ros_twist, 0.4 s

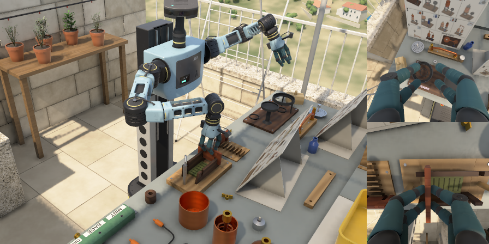R 427 -244 109, -1 0 -100, -1 -100 0, 4, tips 19 -10 130, 19 10 130, -19 10 130, -19 -10 130. L 440 388 323, 51 21 -83, 31 -95 -5, 28, tips 19 22 131, 19 -22 131, -19 -22 131, -19 22 131. Base. Camera 1091 -1294 1008, -52 67 -53, 78 62 3

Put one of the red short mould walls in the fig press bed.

right_twist: {linear: {x: 0.004, y: 0.002, z: -0.010}, angular: {x: 0.00, y: 0.00, z: 0.00}}
right_gripper: {position: 0.000}
right_thumb: {thumb_x: 0.000, thumb_y: 0.000, thumb_z: 0.000}
right_index: {index_x: 0.000, index_y: 0.002, index_z: 0.000}
right_middle: {middle_x: -0.003, middle_y: 0.004, middle_z: 0.001}
right_ring: {ring_x: 0.000, ring_y: -0.003, ring_z: 0.000}
left_twist: {linear: {x: 0.000, y: 0.000, z: 0.000}, angular: {x: 0.00, y: 0.00, z: 0.00}}
left_gripper: {position: 0.028}
left_thumb: {thumb_x: 0.000, thumb_y: 0.000, thumb_z: 0.000}
left_index: {index_x: 0.000, index_y: 0.000, index_z: 0.000}
left_middle: {middle_x: 0.000, middle_y: 0.000, middle_z: 0.000}
left_ring: {ring_x: 0.000, ring_y: 0.000, ring_z: 0.000}
cmd_vel: {linear: {x: 0.000, y: 0.000}, angular: {z: 0.000}}
